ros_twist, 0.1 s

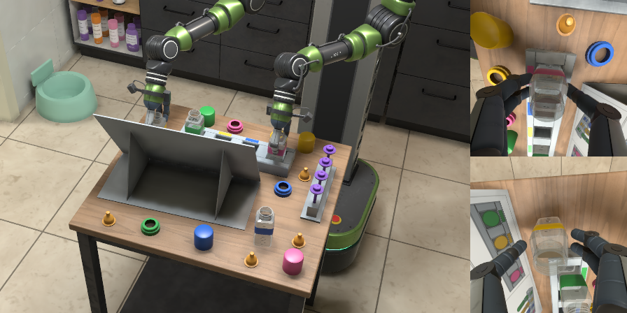R 603 -373 76, 0 0 -100, -99 -14 0, 66, tips 0 -42 145, 12 41 147, -12 41 147. L 525 -18 85, -2 0 -100, 99 11 -2, 42, tips 0 29 144, 12 -30 147, -12 -30 147. Base. Camera 1864 383 1299, -69 -27 -68, -41 91 4

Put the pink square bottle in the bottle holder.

right_twist: {linear: {x: 0.000, y: 0.000, z: 0.000}, angular: {x: 0.00, y: 0.00, z: 0.00}}
right_gripper: {position: 0.057}
right_thumb: {thumb_x: 0.000, thumb_y: 0.000, thumb_z: 0.000}
right_index: {index_x: 0.000, index_y: 0.000, index_z: 0.000}
right_middle: {middle_x: 0.000, middle_y: 0.000, middle_z: 0.000}
left_twist: {linear: {x: 0.000, y: 0.000, z: 0.000}, angular: {x: 0.00, y: 0.00, z: 0.00}}
left_gripper: {position: 0.029}
left_thumb: {thumb_x: 0.000, thumb_y: 0.041, thumb_z: 0.010}
left_index: {index_x: 0.000, index_y: -0.050, index_z: 0.010}
left_middle: {middle_x: 0.000, middle_y: -0.050, middle_z: 0.010}
cmd_vel: {linear: {x: 0.000, y: 0.000}, angular: {z: 0.00}}
